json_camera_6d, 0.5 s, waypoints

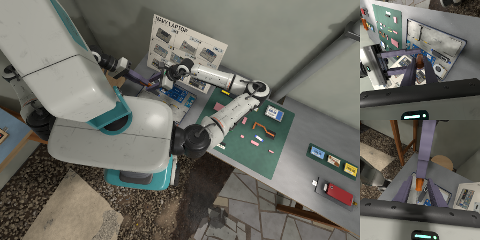R -161 -185 912, -72 15 68, 12 -94 33, 44. L -184 -193 896, 69 32 65, -72 15 68, 20. Base. Camera 940, 3 -32 -95
{"right": {"position": [-0.161, -0.185, 0.912], "rotation": [-0.685, -0.320, -0.654, 0.122, -0.936, 0.330], "gripper": 0.044}, "left": {"position": [-0.184, -0.193, 0.896], "rotation": [-0.123, 0.936, -0.330, -0.716, 0.147, 0.683], "gripper": 0.020}, "base": [0.000, 0.000, 0.000]}

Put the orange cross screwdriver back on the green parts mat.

{"right": {"position": [-0.161, -0.185, 0.912], "rotation": [-0.685, -0.320, -0.654, 0.122, -0.936, 0.330], "gripper": 0.010}, "left": {"position": [-0.184, -0.193, 0.895], "rotation": [-0.122, 0.936, -0.330, -0.716, 0.147, 0.683], "gripper": 0.010}, "base": [0.000, 0.000, 0.000]}
